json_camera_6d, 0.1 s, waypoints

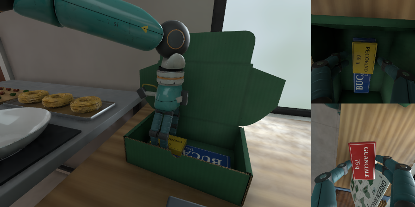R 423 -47 32, 0 93 36, 1 -36 93, 52, tips 0 -35 145, 12 35 146, -12 35 146. L 32 91 372, -1 94 35, 44 -32 84, 67, tips 0 43 145, 12 -42 147, -12 -42 146. Base. Head 21 21. Camera 261, 0 -93 -36
{"right": {"position": [0.423, -0.047, 0.032], "rotation": [-1.000, -0.003, 0.013, 0.013, -0.358, 0.933], "gripper": 0.052, "thumb": [0.000, -0.035, 0.145], "index": [0.012, 0.035, 0.146], "middle": [-0.012, 0.035, 0.146]}, "left": {"position": [0.032, 0.091, 0.372], "rotation": [-0.900, -0.158, 0.406, 0.435, -0.316, 0.843], "gripper": 0.067, "thumb": [0.000, 0.043, 0.145], "index": [0.012, -0.042, 0.147], "middle": [-0.012, -0.042, 0.146]}, "base": [0.000, 0.000, 0.000], "head": [0.374, 0.367]}

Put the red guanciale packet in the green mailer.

{"right": {"position": [0.423, -0.046, 0.032], "rotation": [-1.000, -0.007, 0.013, 0.014, -0.356, 0.934], "gripper": 0.038, "thumb": [0.000, -0.023, 0.142], "index": [0.012, 0.024, 0.145], "middle": [-0.012, 0.024, 0.144]}, "left": {"position": [0.031, 0.059, 0.359], "rotation": [-0.900, -0.158, 0.406, 0.436, -0.315, 0.843], "gripper": 0.068, "thumb": [0.000, 0.043, 0.145], "index": [0.012, -0.042, 0.147], "middle": [-0.012, -0.041, 0.146]}, "base": [0.000, 0.000, 0.000], "head": [0.372, 0.368]}
